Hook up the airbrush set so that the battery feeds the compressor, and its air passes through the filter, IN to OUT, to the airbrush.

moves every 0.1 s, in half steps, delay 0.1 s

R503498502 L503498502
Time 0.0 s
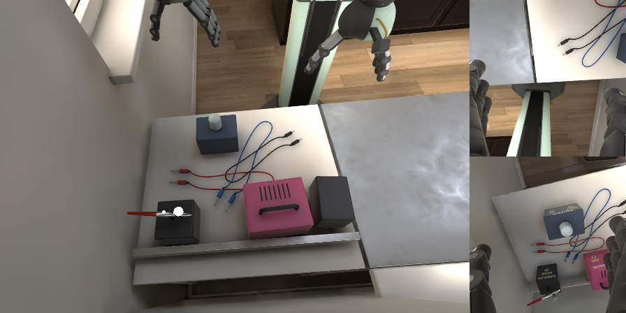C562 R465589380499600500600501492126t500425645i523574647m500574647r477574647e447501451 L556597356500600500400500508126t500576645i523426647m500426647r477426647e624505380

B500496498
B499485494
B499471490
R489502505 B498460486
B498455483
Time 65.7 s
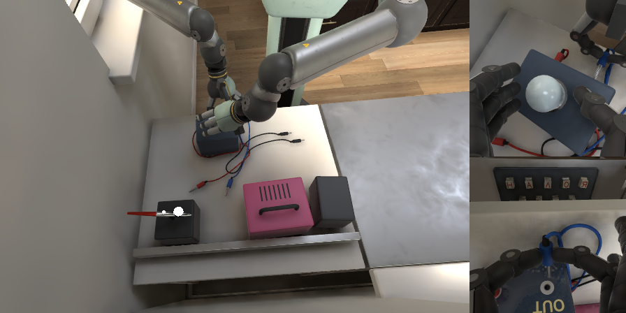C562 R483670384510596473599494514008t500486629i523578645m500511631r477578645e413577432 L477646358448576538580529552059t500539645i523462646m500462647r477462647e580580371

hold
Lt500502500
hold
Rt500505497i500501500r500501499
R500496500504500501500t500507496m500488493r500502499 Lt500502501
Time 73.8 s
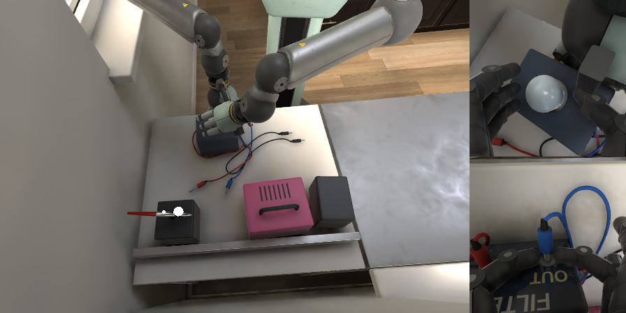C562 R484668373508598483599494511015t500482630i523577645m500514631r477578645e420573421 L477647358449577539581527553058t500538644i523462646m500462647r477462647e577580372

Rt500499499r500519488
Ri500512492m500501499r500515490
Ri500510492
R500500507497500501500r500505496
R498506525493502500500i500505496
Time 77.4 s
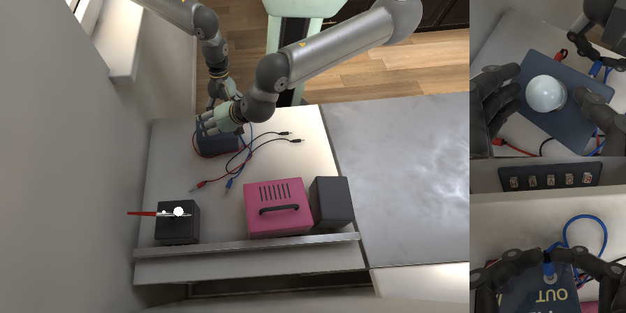C562 R483669382508596473600494508005t500487630i523601630m500509632r477603629e415576429 L477647358449577539581527553058t500538644i523462646m500462647r477462647e577580372

Rt500515489i500495504m500476482r500494505
Rt500515489i500494505m500477482r500493505
Rt500517488i500493505m500476481r500494505
Ri500493505r500493505
R502498501t500517488r500493505
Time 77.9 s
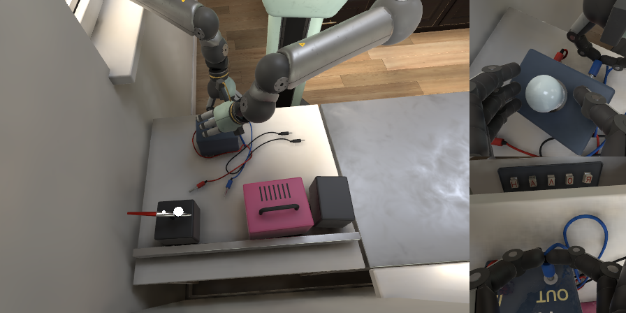C562 R483669382507596473600494507000t500488629i523593637m500506629r477595636e415576429 L477647358449577539581527553058t500538644i523462646m500462647r477462647e577580372

R501498498i500495503r500493504
R502498494i500496503m500476482r500494504
R503498488i500496502r500494504 Lt500510502
R504498483t500517488r500494503
R502498482i500499500r500498501
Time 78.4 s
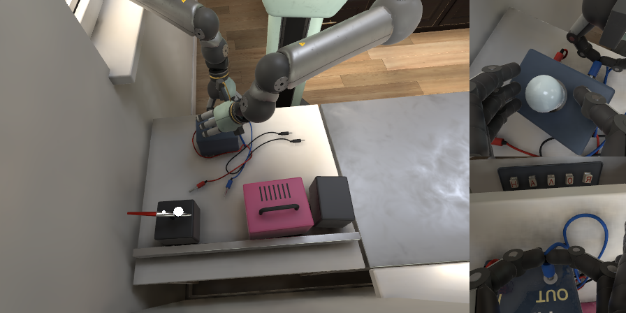C562 R483669381507596473600494508000t500488629i523586642m500506629r477585642e415576428 L477647358449577538581527553058t500538644i523462646m500462647r477462647e577580372

R502496479i500497501r500499500 Lt500511502
R502496475i500496502r500498501
R502496472i500495502
R501494469i500495502r500497501
R501494467496500499500 Lt500512501
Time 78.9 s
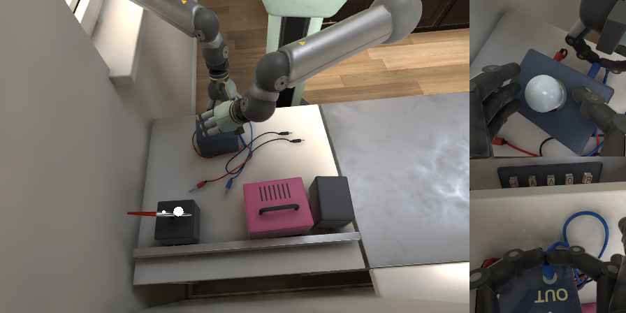C562 R483669380507596474600494508000t500488629i523580644m500506629r477581644e416576427 L477647358449577538581527552058t500538645i523462646m500462647r477462647e577580372

R502494465
R501496474r500498501
hold
hold
R499496483
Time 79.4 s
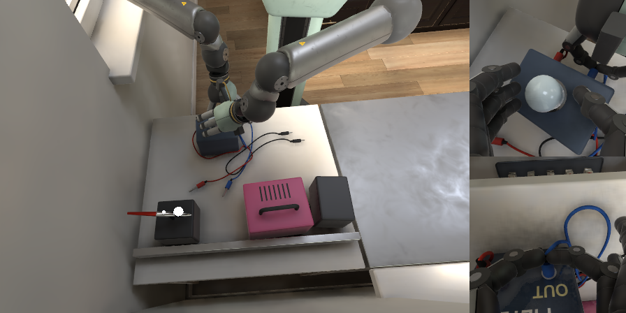C562 R483669378508596473599494508000t500489629i523578645m500506629r477578645e416576426 L477647358449577538581527552058t500538645i523462646m500462647r477462647e577580372

R501496488
R500496493
R499496497 Lt500512500
R499496502e502492501
R499498504
